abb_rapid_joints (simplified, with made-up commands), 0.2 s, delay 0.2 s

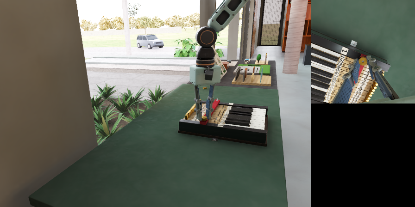R joints 33 48 33 103 -39 40 -107, 520 -73 78, 1 0 -100, 78 62 0, 24. Torso joints 445. Base. Camera 319 727 405, 42 -85 -32, -90 -43 -5
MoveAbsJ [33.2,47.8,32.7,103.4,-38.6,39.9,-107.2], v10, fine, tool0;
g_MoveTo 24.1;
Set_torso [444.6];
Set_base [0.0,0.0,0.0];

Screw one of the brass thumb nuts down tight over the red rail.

MoveAbsJ [24.8,44.9,21.4,103.2,-26.1,36.6,-68.2], v300, fine, tool0;
g_MoveTo 0.0;
Set_base [0.1,-0.1,0.0];
